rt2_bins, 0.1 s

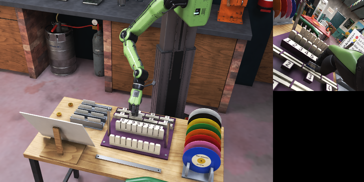R 388 -444 852, 10 -9 -99, 85 -52 13, 0, tips 15 40 124, 24 52 125, 6 53 125, -10 42 56. Base. Camera 1568 -836 1956, -76 25 -60, 28 96 4

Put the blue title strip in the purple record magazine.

0 127 128 126 127 127 126 255 128 128 128 128 128 128 128 128 128 128 128 128 128 128 128
